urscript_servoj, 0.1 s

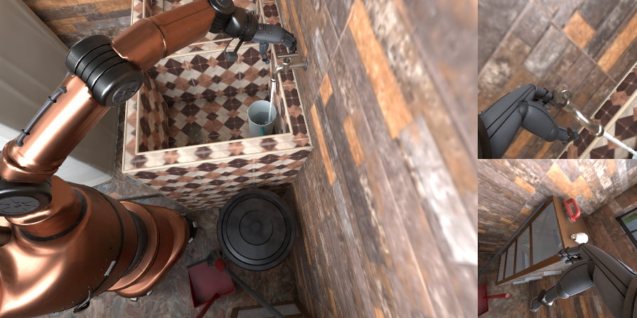R joints -45 31 -2 93 -50 50 67, 475 96 564, 0 0 -100, 100 0 0, 81, tips 13 -10 103, 18 89 104, 3 90 105, -11 90 102. L joints 62 42 -39 55 88 50 -89, 251 840 447, 26 21 -94, -73 -59 -33, 61, tips 12 -3 105, 14 -77 105, 3 -76 106, -11 -76 102. Torso joints 140. Camera 501 388 987, -26 23 -94, 78 62 -6
servoj([-0.7801, 0.5416, -0.0427, 1.6154, -0.8760, 0.8809, 1.1734]) # right
rq_move(0) # right
set_thumb([0.013, -0.010, 0.103]) # right
set_index([0.018, 0.089, 0.104]) # right
set_middle([0.003, 0.090, 0.105]) # right
set_ring([-0.011, 0.090, 0.102]) # right
servoj([1.0897, 0.7309, -0.6760, 0.9594, 1.5439, 0.8757, -1.5507]) # left
rq_move(63) # left
set_thumb([0.012, -0.003, 0.105]) # left
set_index([0.014, -0.077, 0.105]) # left
set_middle([0.003, -0.076, 0.106]) # left
set_ring([-0.011, -0.076, 0.102]) # left
set_torso([0.140])

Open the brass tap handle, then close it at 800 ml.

servoj([-0.7756, 0.5392, -0.0428, 1.6174, -0.8745, 0.8770, 1.1697]) # right
servoj([1.0658, 0.7116, -0.6700, 0.9967, 1.5411, 0.8778, -1.5827]) # left
rq_move(65) # left
set_thumb([0.012, -0.004, 0.105]) # left
set_index([0.020, -0.075, 0.105]) # left
set_ring([-0.011, -0.075, 0.102]) # left
